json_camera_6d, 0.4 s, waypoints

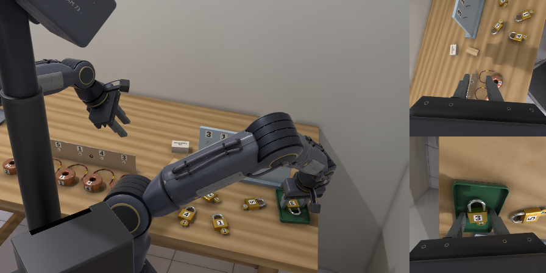R 265 201 1287, -13 58 80, -98 3 -19, 50. L -225 -27 1192, 37 55 75, -7 82 -57, 34. Camera 865, 7 -84 -54
{"right": {"position": [0.265, 0.201, 1.287], "rotation": [0.136, 0.814, -0.564, -0.982, 0.034, -0.188], "gripper": 0.050}, "left": {"position": [-0.225, -0.027, 1.192], "rotation": [0.927, -0.154, -0.342, -0.075, 0.818, -0.570], "gripper": 0.034}}

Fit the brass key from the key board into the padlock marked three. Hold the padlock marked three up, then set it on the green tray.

{"right": {"position": [0.269, 0.175, 1.263], "rotation": [0.137, 0.814, -0.564, -0.982, 0.036, -0.187], "gripper": 0.055}, "left": {"position": [-0.226, -0.027, 1.192], "rotation": [0.927, -0.154, -0.342, -0.074, 0.818, -0.571], "gripper": 0.034}}
